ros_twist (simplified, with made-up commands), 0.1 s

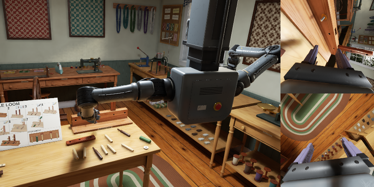R 383 -508 382, 14 6 -99, 91 -41 10, 94. L 537 471 129, 80 -34 -50, 37 -37 85, 58. Base. Camera -930 682 836, 89 -33 -33, -33 -94 6

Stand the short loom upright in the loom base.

right_twist: {linear: {x: 0.000, y: 0.000, z: 0.000}, angular: {x: 0.00, y: 0.00, z: 0.00}}
right_gripper: {position: 0.094}
left_twist: {linear: {x: -0.048, y: 0.076, z: -0.025}, angular: {x: -0.38, y: 0.55, z: 0.04}}
left_gripper: {position: 0.058}
cmd_vel: {linear: {x: 0.000, y: 0.000}, angular: {z: 0.00}}
